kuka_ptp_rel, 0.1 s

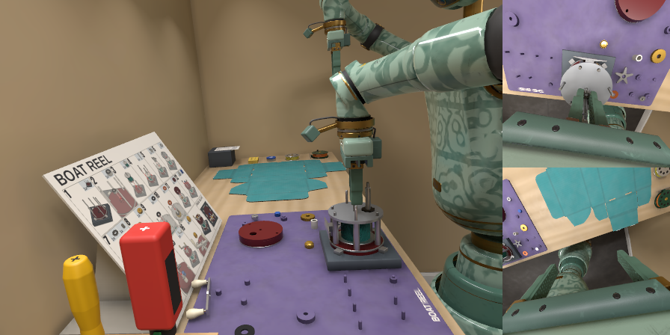R joints 143 52 -97 112 -104 133 -166, 391 -238 371, 0 0 -100, 0 -100 0, 110. L joints 117 66 -110 132 121 -98 95, 386 269 129, 0 -1 -100, 1 -100 1, 12. Torso joints 266. Base. Camera 446 907 358, 21 -95 -24, -98 -19 -10

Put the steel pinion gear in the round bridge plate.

L: PTP_REL {A1 -0.50, A2 -0.05, A3 -0.10, A4 -0.03, A5 -0.71, A6 0.40, A7 -0.08}
L: GRIP(6.2)
